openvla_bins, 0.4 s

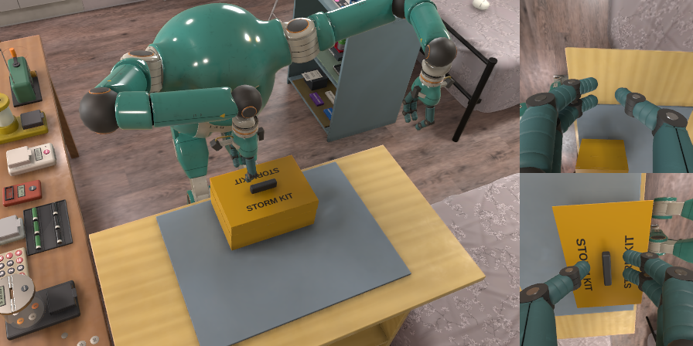R -39 -10 1262, -3 62 79, -37 -74 57, 37, tips 0 -28 145, 12 27 146, -12 27 146. L 439 -147 1405, -3 64 76, 37 72 -59, 19, tips 0 19 145, 12 -18 146, -12 -17 147. Base. Camera 1893, 3 -64 -76

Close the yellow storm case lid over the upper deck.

120 126 120 128 128 128 76 128 128 128 128 128 128 128 128 128 128 128 128 128 128 128 40 128 128 128 128 128 128 128 128 128 128 128 128
